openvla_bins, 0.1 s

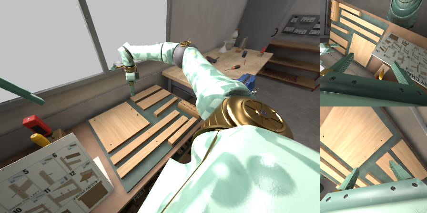R -170 -105 659, -6 75 66, -23 -65 72, 88. L -303 32 213, 21 49 84, -53 79 -33, 110. Base. Head -56 42. Camera 575, 0 -74 -67

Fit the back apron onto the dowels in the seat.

128 128 128 128 128 128 204 128 128 128 128 128 128 255 126 121 129 128 128
